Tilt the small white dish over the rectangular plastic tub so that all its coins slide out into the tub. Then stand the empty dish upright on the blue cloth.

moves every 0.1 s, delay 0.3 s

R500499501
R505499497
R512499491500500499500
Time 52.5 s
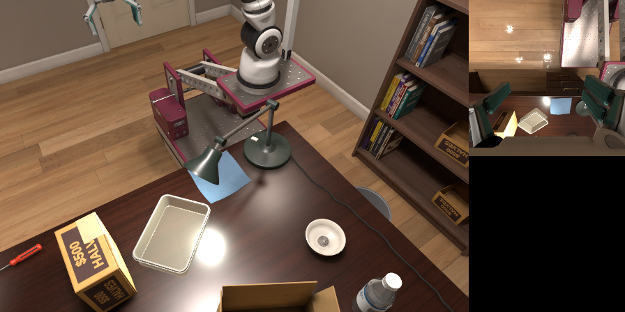C551 R415630477500600501585500553120e499561498

R523500483499500498500
R532501476499500497500
R538501471499500497500
R541502468499500497500
R542502468499500496500
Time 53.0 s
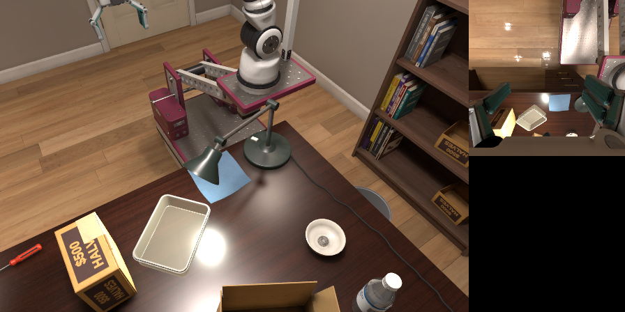C551 R422631471502600500585499553120e502560498

R541502468499500496500
R541502468499500496500
R542502467499500496500
R542502467499500496500
R541502467499499496500
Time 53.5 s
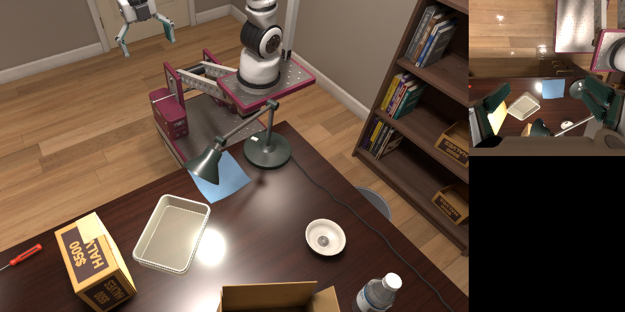C551 R446633451508600499585494553120e513558500

R541503467498499496500
R541503467498500496500
R540504467499500496500
R540505467499500496500
R540505467499500496500
